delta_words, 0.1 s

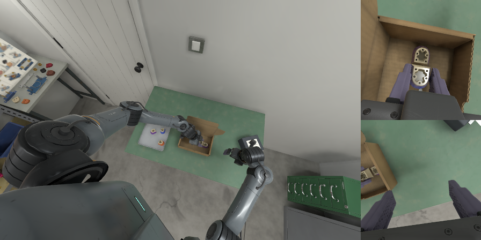R 312 801 101, -3 100 9, 88 7 -47, 94. L 147 940 218, 49 86 -16, -30 0 -95, 35. Base. Camera 986, 0 92 39, 100 0 0

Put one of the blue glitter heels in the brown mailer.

R right 0 L left 1 down 17 tipaway 0 close 10 B500500500
